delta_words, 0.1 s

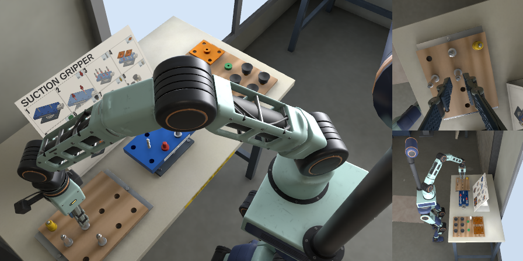R -306 886 348, 0 100 0, -78 0 63, 28. Base. Camera 1794, 0 82 57, 100 0 0

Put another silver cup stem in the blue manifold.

R down 20 away 1 tipaway 0 B500500500
